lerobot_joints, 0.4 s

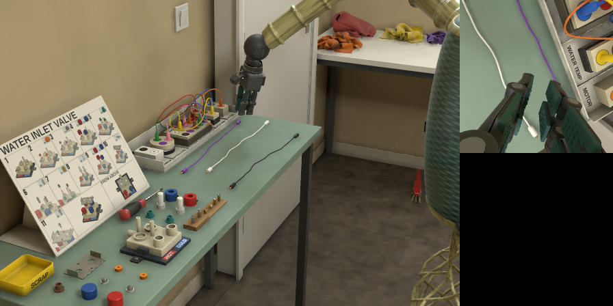R joints 120 38 27 87 110 43 -14, 874 -414 94, 22 -7 -97, 71 -68 21, 20. Torso joints 687. Base. Camera -23 1583 906, 39 -82 -41, -90 -43 0
{"j1.pos": 119.9, "j2.pos": 37.7, "j3.pos": 26.9, "j4.pos": 86.6, "j5.pos": 109.6, "j6.pos": 43.0, "j7.pos": -13.9, "grip.pos": 18, "t1.pos": 687.4, "forward.pos": 0.0, "left.pos": 0.0, "turn_left.pos": 0.0}

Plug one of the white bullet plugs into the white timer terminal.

{"j1.pos": 116.4, "j2.pos": 43.9, "j3.pos": 32.5, "j4.pos": 83.6, "j5.pos": 112.6, "j6.pos": 51.3, "j7.pos": -48.2, "grip.pos": 18, "t1.pos": 687.4, "forward.pos": 0.0, "left.pos": 0.0, "turn_left.pos": 0.0}
